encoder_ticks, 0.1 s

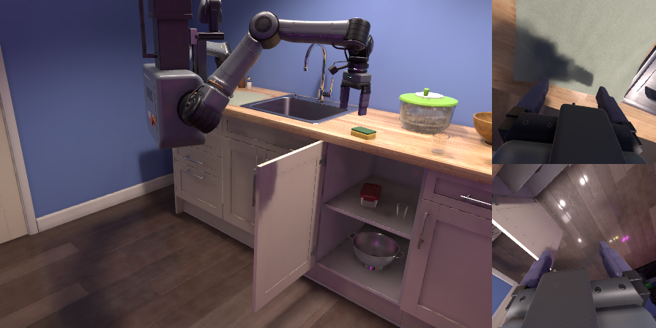R joints 143 -4 135 71 77 62 -142, 541 -374 1122, 0 0 -100, 0 -100 0, 94. L joints -36 130 -5 59 -56 47 128, 452 727 958, 9 7 -99, 62 -78 0, 94. Torso joints 428. Base. Camera -308 -1464 1433, 36 86 -37, 93 -38 2
3681,2002,3589,2859,2922,2753,435,94,1641,3528,1994,2717,1406,2585,3499,94,428,0,0,2048

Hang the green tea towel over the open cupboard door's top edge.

3681,2002,3588,2860,2922,2753,435,94,1611,3506,2017,2720,1428,2555,3519,94,428,0,0,2048
